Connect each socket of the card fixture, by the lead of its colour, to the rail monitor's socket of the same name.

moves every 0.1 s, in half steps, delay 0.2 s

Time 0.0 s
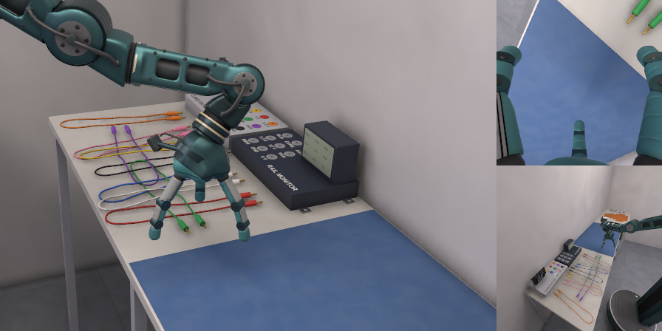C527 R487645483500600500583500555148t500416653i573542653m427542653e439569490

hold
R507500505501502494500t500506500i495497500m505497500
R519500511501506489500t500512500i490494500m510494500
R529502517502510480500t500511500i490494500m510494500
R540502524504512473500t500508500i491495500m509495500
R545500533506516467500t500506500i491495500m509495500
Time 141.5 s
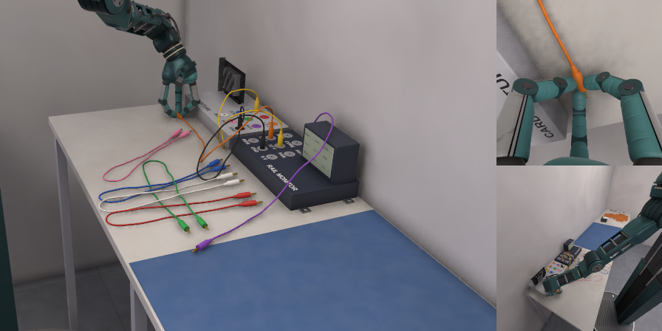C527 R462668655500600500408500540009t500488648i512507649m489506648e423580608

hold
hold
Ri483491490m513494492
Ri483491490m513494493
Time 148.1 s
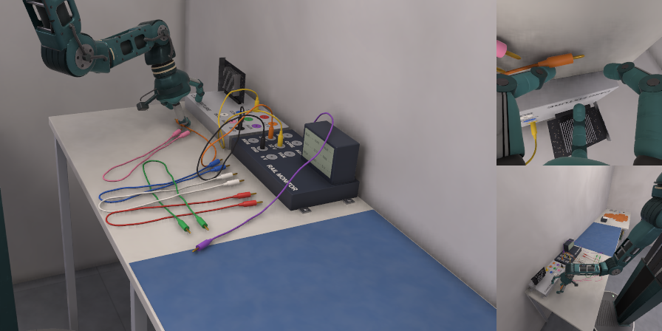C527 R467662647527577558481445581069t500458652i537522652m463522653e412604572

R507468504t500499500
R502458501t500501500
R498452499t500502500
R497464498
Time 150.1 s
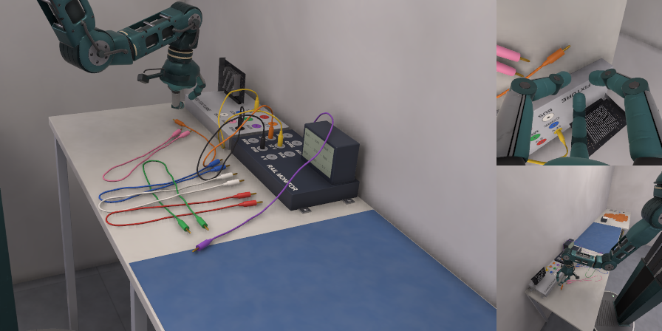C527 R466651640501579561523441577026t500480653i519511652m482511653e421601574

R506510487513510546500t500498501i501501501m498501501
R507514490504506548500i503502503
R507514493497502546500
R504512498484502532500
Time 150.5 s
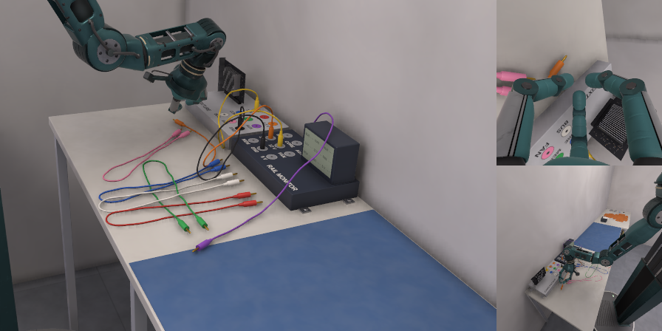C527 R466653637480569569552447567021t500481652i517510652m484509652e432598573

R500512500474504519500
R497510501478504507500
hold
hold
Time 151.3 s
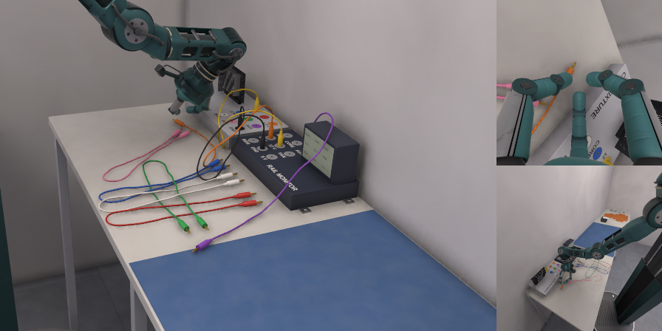C527 R466657637470574560561467572021t500481652i517510653m484509652e442590580

R494530513495504497500t500502499i497498499m503498499
R497528508t500500501i501501501m499500501
R498522503
R500516500
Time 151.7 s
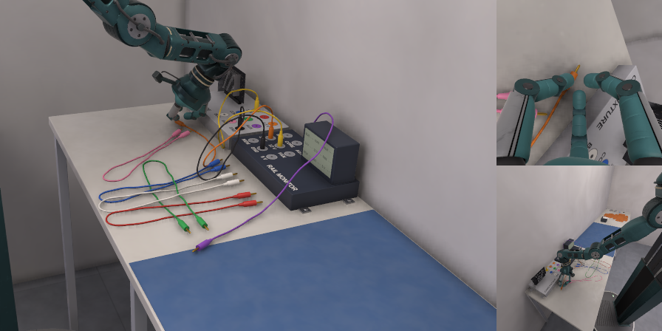C527 R465663640473576558562468571015t500484652i513508652m486508652e443588583

R500512500
R500508500
R500506500t500504500i497498500m503498500
R500508500t500506500i495497500m505497500
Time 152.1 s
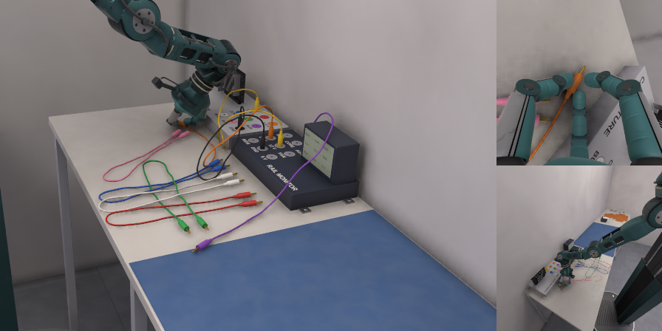C527 R465666640473576558562468571017t500484653i515508653m485508653e444586584

R502510501t500503500m502499500
R500510500t500501499i497499498m503498498
R500512500t500503498i497498497m505497497
hold
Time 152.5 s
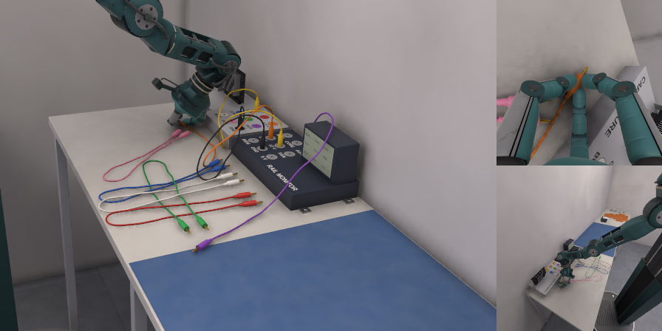C527 R465666640472576559562467571010t500487653i510506653m487507653e446584585

R500508500t500502499
R500502500
R500494500498502499500
R500482500498506499500
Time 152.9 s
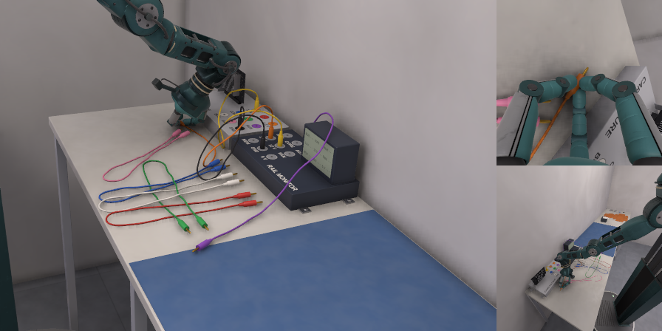C527 R465666640473576559562468571007t500488652i508505650m488507652e446584585

R497474501500512500500m503498498
R496474500500522500500
R497478498500530500500
R498480499502538501500m503498499
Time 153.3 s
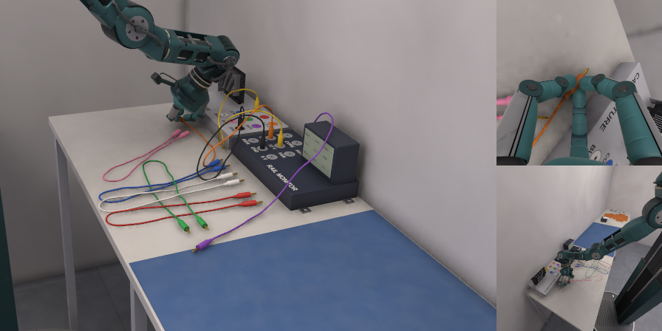C527 R465663640477577560567468567007t500487652i508505650m488507652e441589582

R500482500502544501500
R503484499500550500500
R504484498500554500500
R504484498502560501500
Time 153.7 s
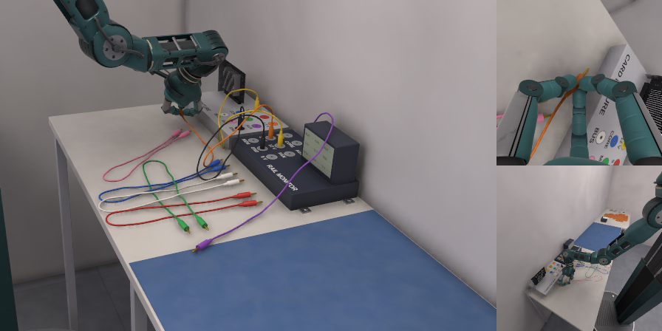C527 R466658640495577564584468545007t500487652i508505650m488507652e431598574

R508484498503564499500
R511486498501566498500
R513490499503566499500
R514494500503560499500
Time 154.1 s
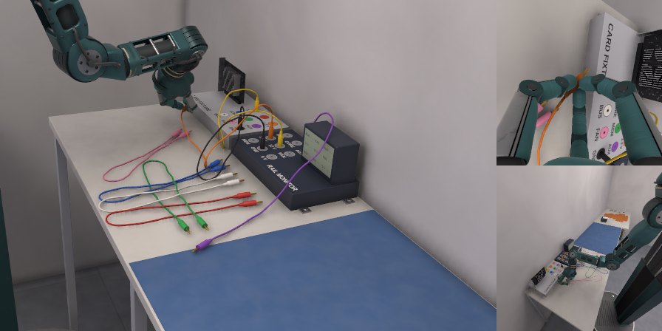C527 R468655639524577559595468503007t500487652i508505650m488507652e420604566

R516496498504556498500
R518498498502550497500t500501500
R516500498502544497500t500499501i502501502m499500501
R510500499502526497500i502501501
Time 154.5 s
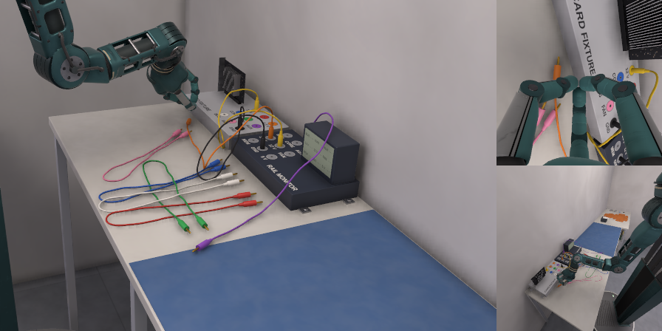C527 R472654639548575545586467462004t500489651i508505650m491505651e411606562

Rt500498501i503502502m498501501
Rt500499500i501501501m499500500
R500500500500500500500t500503499i497498499m503498498
R499490497500498500500t500502499i498499499m502499499
R498478496500494500500t500497500i502501500m498501500
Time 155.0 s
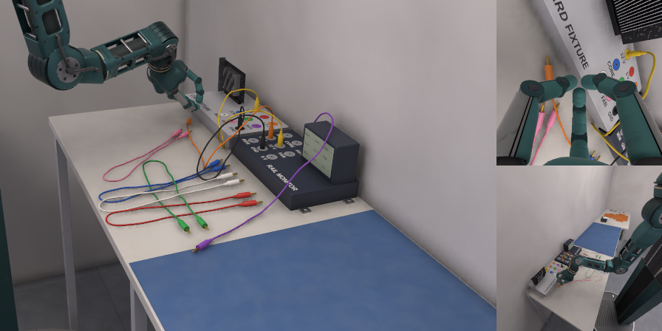C527 R474653638556574537579466448007t500488652i511506652m490506652e409607561

R497476491500484500500t500491501i507504501m493504501
R496480488503474499500i508505501m492505501
R495488482504462498500t500495501
R491496480504454498500t500501501i500500501m500500501
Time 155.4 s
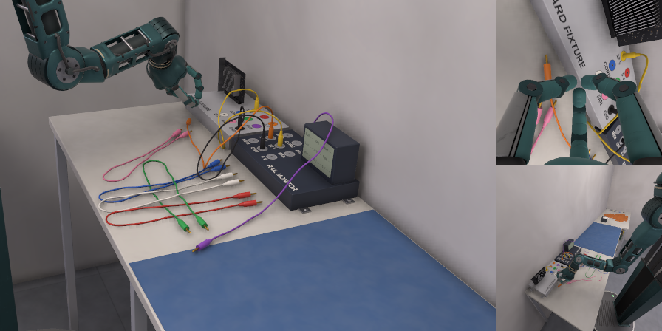C527 R473649637553574542583466455014t500484652i513507652m487507651e409607560

R493502478503452499500t500505500i497498500m503498500
R495508482503450499500t500506500i496498500m504498500
R495512485503450499500t500506500i495497500m504498500
R495514485502450497500t500505500m504498500
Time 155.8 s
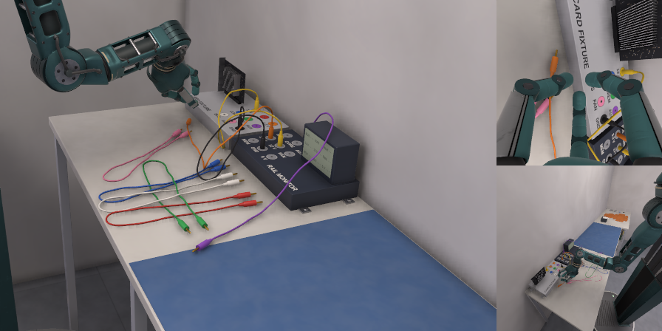C527 R471649634539572557592466479017t500483653i515509653m485509652e411607559

R498516489502456497500t500506500i496497500m504498500
R498518492501462498500t500506500i495497500m504498500
R499520494500470500500t500505500i495497500m504498500
R499522497500478500500i495497500m504498500
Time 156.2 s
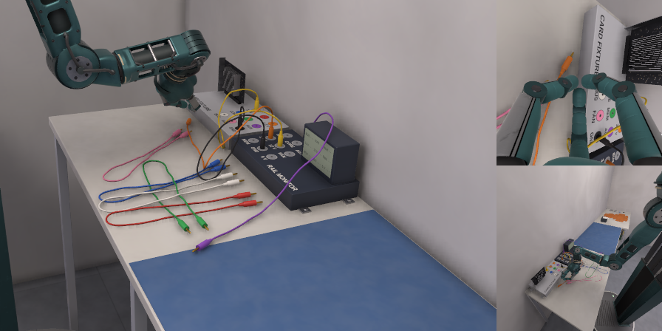C527 R470652631515570570592464515004t500492653i510505653m490506652e420605562

R501516498500488500500m505497500
Rt500505497i494497496m504497497
Ri494496496m505497497
hold
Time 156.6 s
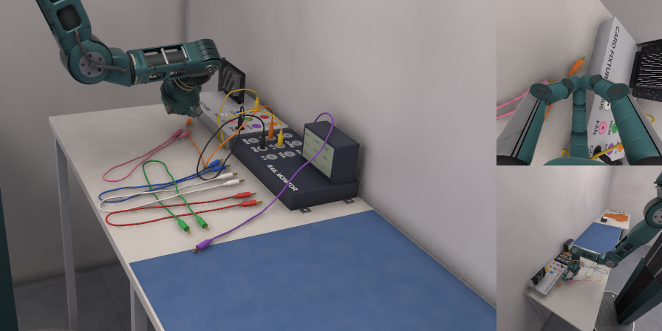C527 R469656630506570572589464528000t500493654i507504654m492505654e423603563

Rt500506497i493496496m505497497
R499504509t500503498i495497497m503498498
R500510522t500496499i502501498m498501499
R503516533501498498500t500489499i508505499m492504499
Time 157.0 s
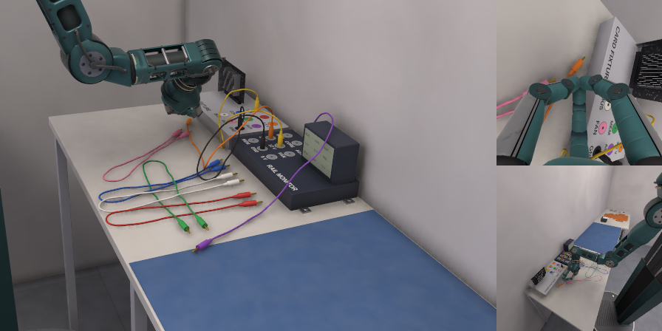C527 R469656630506570572589464528000t500493653i507504653m493504653e424603564

R503518535501496498500t500489500i509505500m492505500
R503520533500496500500
R502522530t500497500
R501524520
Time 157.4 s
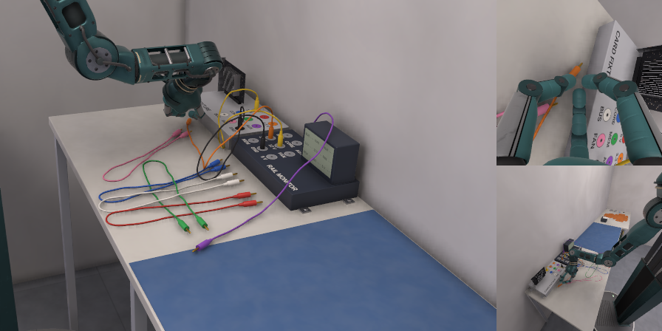C527 R470659637505569572588464529017t500483653i514508652m486508652e427601568

R500524512
R500520504
R501514503
R502510501
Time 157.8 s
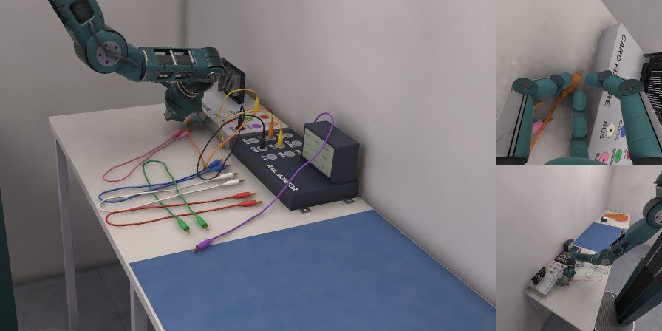C527 R470664641504569572588464530021t500481652i516509653m484509653e430599571

R500508500t500501500i498499500m501499500
R501508498t500505500i495497500m504497500
R501508498
R500508500t500503501i495497500m504497500
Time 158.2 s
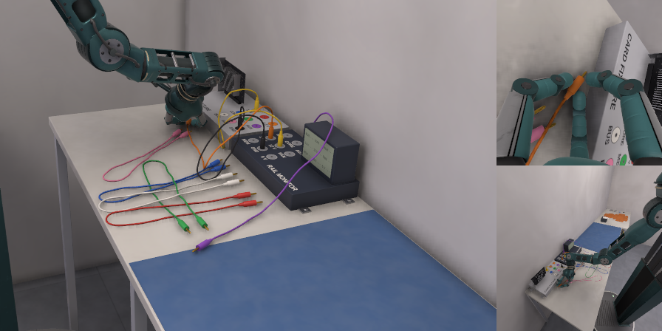C527 R470666641504569572588464530020t500482652i516509653m484509653e430599571

Rt500500499i497498498m503498499
R500508500t500503498i494496496m507496496
Rt500504497i493496495m508495495
Rt500505498
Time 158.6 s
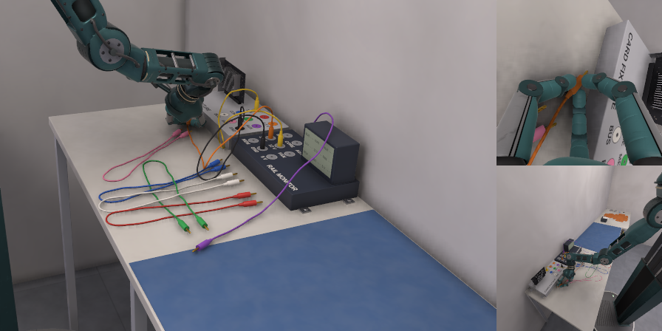C527 R470666641504569572588464530010t500486652i510506653m487507653e431599571

hold
R500500500i498499499
R498492499
R498480499i500499500
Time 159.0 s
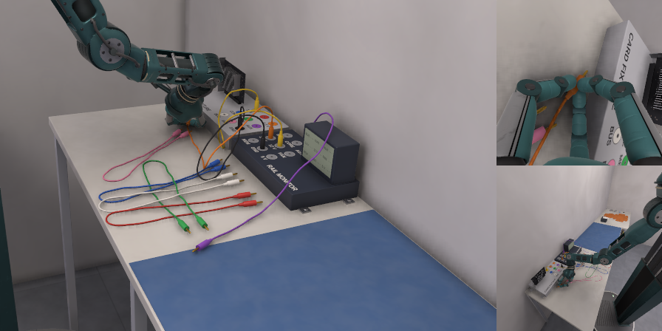C527 R470667641504569572588464530006t500487651i505503649m488507652e431599571

R497468498t500503499i502501502m504497498
R497474498m504497498
Rt500502499i502501501m502498499
Rt500503499m502498499
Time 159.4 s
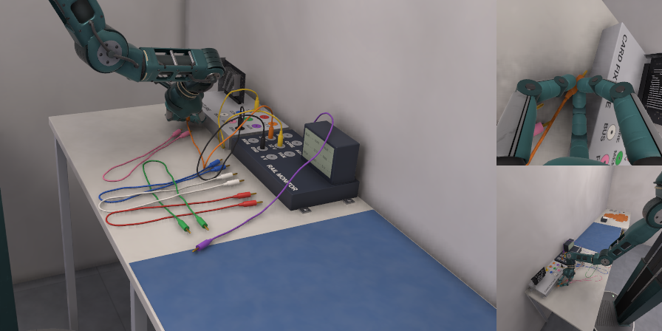C527 R470662641504570572588464530006t500486652i506503650m488507652e429600570

R500500500m502498499
Rm503497499
hold
R497488498500506500500
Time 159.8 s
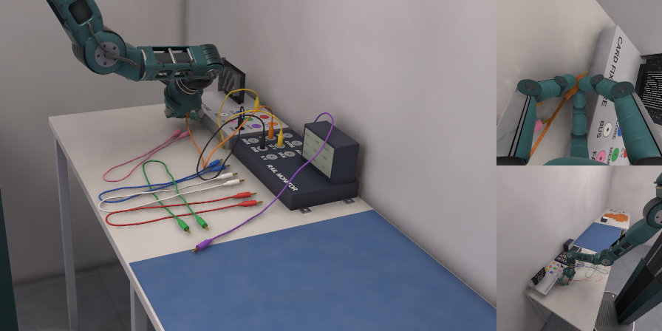C527 R469661641504569572588464530008t500486652i507504650m488507652e428600570

R489472495500514500500
R485468493501524498500
R489472491500534500500m503497498
R499480487500542500500
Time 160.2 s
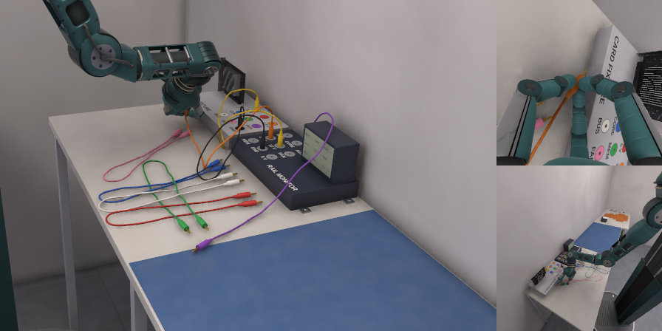C527 R468658640509570571590464523008t500486652i507504650m488507653e422603566

R509486487502546501500
R515492488503552499500m502497498
R519496489501556498500m502497498
R521498490500554500500m502497498
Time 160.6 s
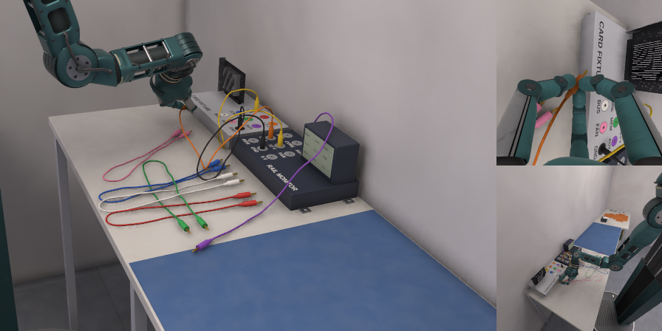C527 R469654637531570565593464494008t500486652i507504650m488507653e412607560

R520498491500550500500m502497498
R520498491500546500500m502497498
R521500490500542500500m502497499
R524500489501536498500m502497499
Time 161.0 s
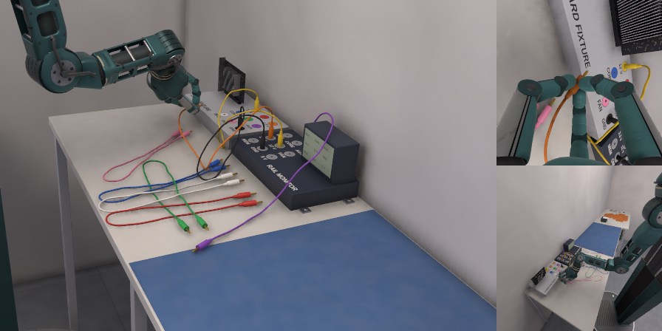C527 R474653635552569550585464462008t500486652i507504650m488507652e408607558

R525500487500530500500m502497499
R526504486500520500500m503496498
R528508487m503496498
R521512490500502500500m503496498
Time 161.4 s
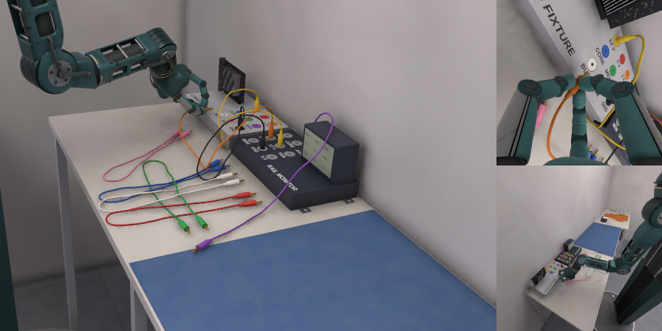C527 R480653632564569533570464439008t500486652i507504650m487507652e406608558

R512514496m502497499
R504512498502500497500m502497499
R499508497503500495500m502497499
R497508498503500492500t500501499m501498499
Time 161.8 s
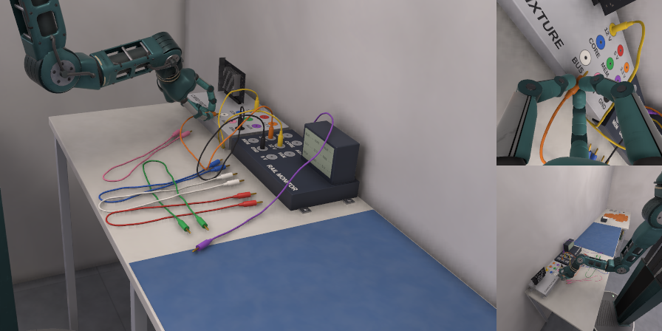C527 R484656630565569532569464437008t500486652i507504650m487507652e407608558

R497506501503500492500t500499500m500500499
R498508499503500492500i501501500m499501500
R498508499504500493500t500498500i502501500m498501500
R496508500503500495500i502501500
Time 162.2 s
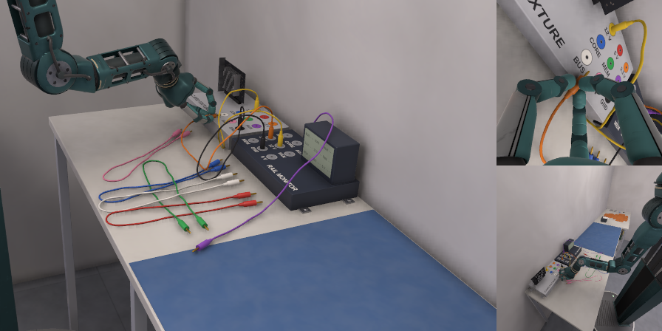C527 R483657630569565533567462436009t500485652i507504650m487508652e405608556

R497508501502500497500
hold
hold
Ri498499499
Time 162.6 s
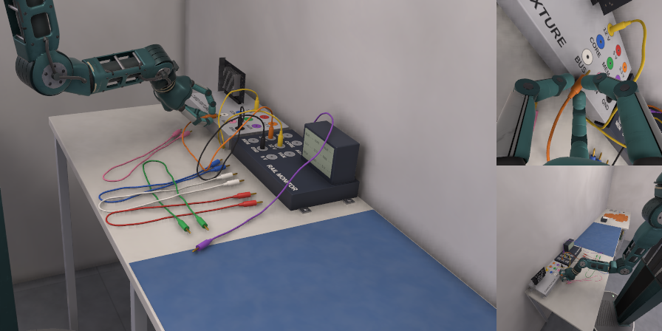C527 R483658630571561535565460435014t500483652i511506651m485508652e404608555

hold
Ri497498499
hold
Ri502501501
Rt500504500i503502501m504498500
hold
Rt500504500
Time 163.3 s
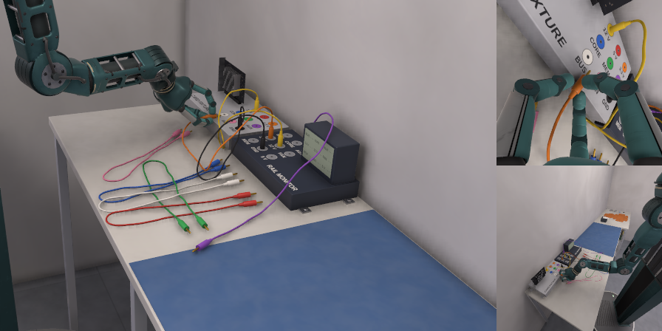C527 R483658630571561535565460436015t500484652i512507651m485508652e404608555

Rm499500500
Rt500503498i494497498m506497497
Rt500509495i487493493m513492492
Rt500512493i483490490m518490489
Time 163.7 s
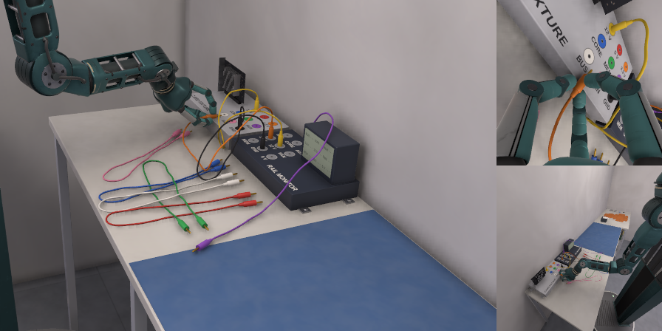C527 R483659630571562534566461436013t500487652i514508652m487508653e404608555

Rt500510494i485492491m516491490
Rt500510495i488493493m514492492
R498502499t500511494i486492491m516491490
Rt500512494i485491491m517490490
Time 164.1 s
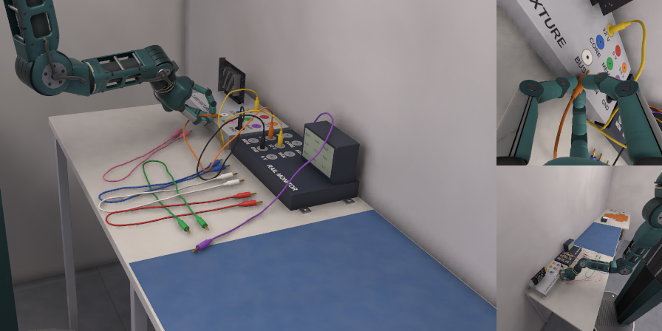C527 R483658630571561535565460435008t500488651i511506651m489506651e404608555

R498500499
R500494500m517490489
R500488500
R500474500t500510495i490495494m514492491
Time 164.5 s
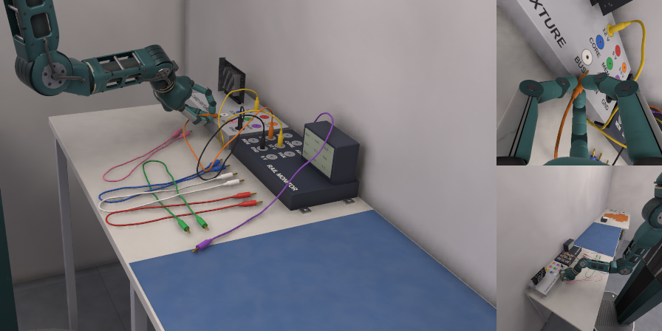C527 R483658630571561535565461435007t500488651i511506650m489506651e404608555

R500458500t500508496i492496496m512493493
R498448499495490485500
R497446501487476465500
R497448501479464448500
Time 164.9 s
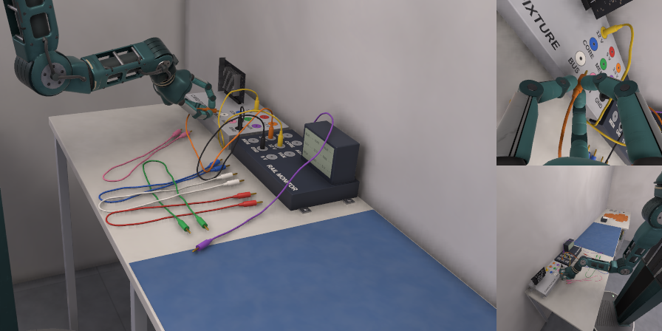C527 R483652630571562535566461436007t500488651i510506650m489506652e404608555

R503448499471458438500
R514456500463456436500
R526466500456456436500
R536480500449456439500
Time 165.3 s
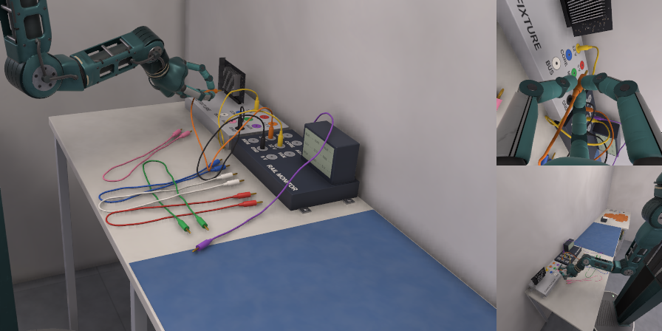C527 R483640630579541545559431459007t500488651i510506650m489506652e400608552

R542490498444456442500t500510495i491495495m513491492
R544498498441456447500t500511494i489494493m515490490
R544500498437458450500t500513493i487493492m516489489
R544502495434458455500m516489489
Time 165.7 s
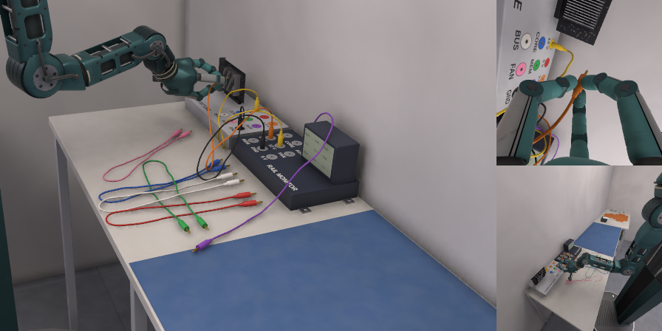C527 R490635630576524560526404506007t500488651i510506650m489506652e401608553

R544502498432458458500m516489489
R547502497430458462500m516489489
R547502497427458465500m516489489
R547500497425460468500m516489489
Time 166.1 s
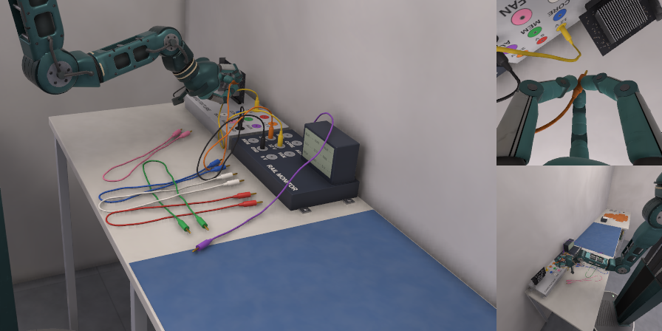C527 R499635630564532570484416552007t500488651i510506650m489506651e408607558

R547498497423460472500i486492491m517490489
R549498498421462478500
R552498500420464484500
R553504503420466491500
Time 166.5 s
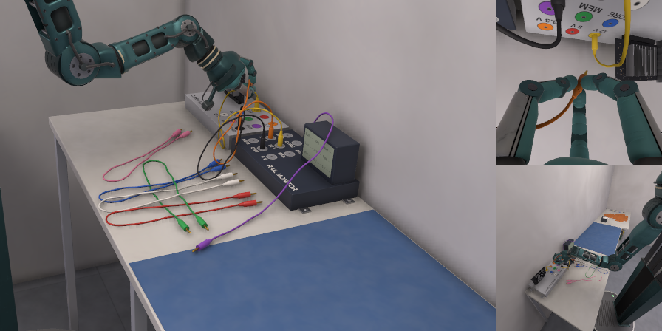C527 R511636629552559562444469577007t500488651i510506650m489506651e421603568

R551514502421468501500
R542526501434476507500
R529536502453484510500
R516542501473492509500
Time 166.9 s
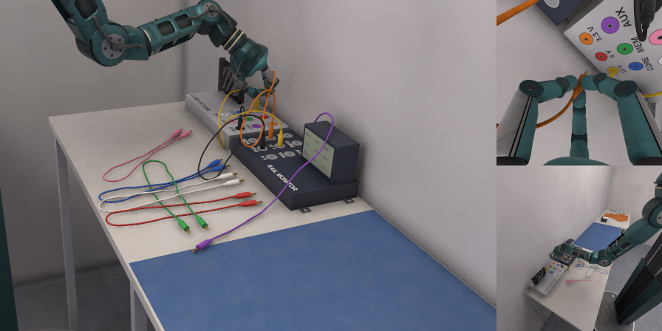C527 R520638628544583535427510568007t500488651i510506650m489506651e431596578

R506540499
R501528498t500512494m517490490
R498512499t500508496i491495495m512493493
R500502500500500500500
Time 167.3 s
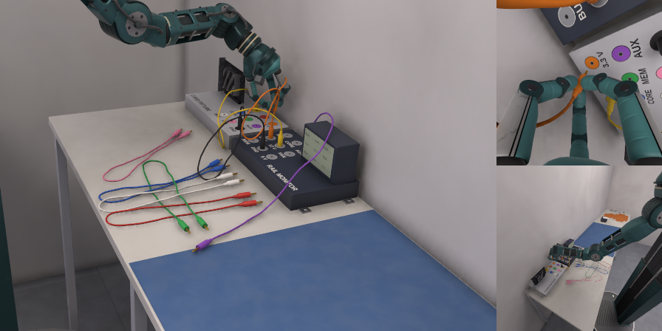C527 R525647628537591517421521558007t500488651i510506650m489506651e440588586

hold
R500500500t500509496
hold
R498502499497494501500t500510495i490494494m513492492
